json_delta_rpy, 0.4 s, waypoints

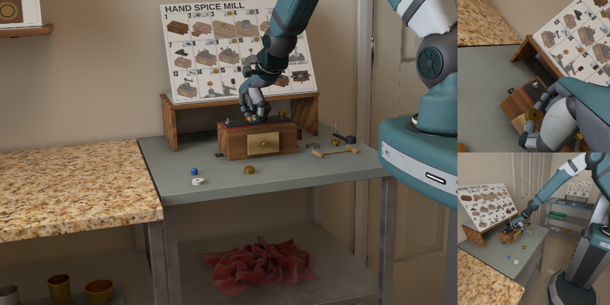R 214 -585 948, 0 1 -100, 23 -97 -1, 10, tips 18 29 106, 18 64 108, 7 45 63. Base. Camera 605 750 1273, -23 -93 -28, -97 25 -5

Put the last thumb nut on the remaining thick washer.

{"arm": {"position": {"x": 31.5, "y": -73.7, "z": 16.0}, "rotation": {"roll": -0.4, "pitch": -0.3, "yaw": 0.9}, "grip": 0.00, "thumb": {"thumb_x": -0.6, "thumb_y": 2.9, "thumb_z": -2.1}, "index": {"index_x": 1.1, "index_y": -6.4, "index_z": -2.6}, "middle": {"middle_x": 0.0, "middle_y": 0.0, "middle_z": -0.1}}}
